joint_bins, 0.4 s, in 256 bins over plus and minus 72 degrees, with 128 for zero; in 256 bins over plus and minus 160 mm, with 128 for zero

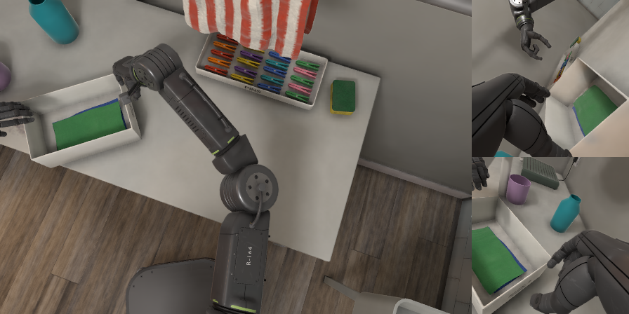R joints 86 21 -63 62 86 -72 6, 654 -53 194, -15 21 -97, 81 58 0, 25, tips 13 13 104, 13 65 105, 5 36 62, -8 34 56, -18 32 50. L joints 80 53 -76 69 138 -62 -79, 616 238 145, 25 -37 -89, -17 89 -42, 81, tips 13 10 103, 17 -89 104, 3 -89 105, -11 -90 102, -23 -87 86. Torso joints 681. Camera 269 -253 970, 24 -4 -97, -13 -99 1

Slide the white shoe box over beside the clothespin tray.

119 150 132 159 124 136 145 112 128 123 128 128 133 128 128 128 128 128 128 128 128 128 128 126 128 128 128 128 129 126 187 128 119 129 128 138 128 128 138 128 128 138 128 128 136 131 128
